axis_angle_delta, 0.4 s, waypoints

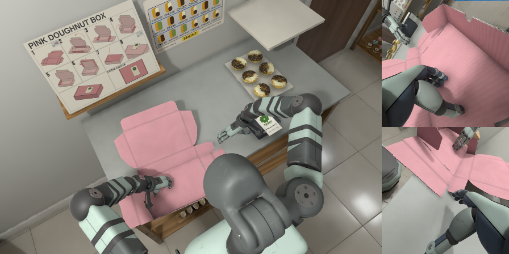R 470 -324 841, -5 -14 -99, 30 94 -15, 81, tips 13 -31 89, 17 110 89, 3 111 91, -11 111 88. L 438 89 819, 0 15 -99, -5 99 14, 60, tips 13 -3 105, 18 -75 105, 3 -76 105, -10 -76 102. Base. Camera 28 95 1987, 46 -21 -86, -51 -86 -7

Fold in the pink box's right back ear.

right position: 2.1 4.1 -2.3; rotation: 0.02 0.01 -1.00 1.8; thumb: 0.0 0.0 0.0; index: 0.0 -0.1 0.1; middle: 0.0 0.0 0.0; ring: 0.1 0.0 0.0
left position: -0.2 0.4 -0.7; rotation: 0.96 0.27 0.07 1.7; gripper: 6.2; thumb: 0.0 0.0 0.0; index: 0.0 -0.1 0.0; middle: 0.0 -0.2 0.1; ring: 0.0 -0.1 0.0
base: 0.0 0.0 0.0
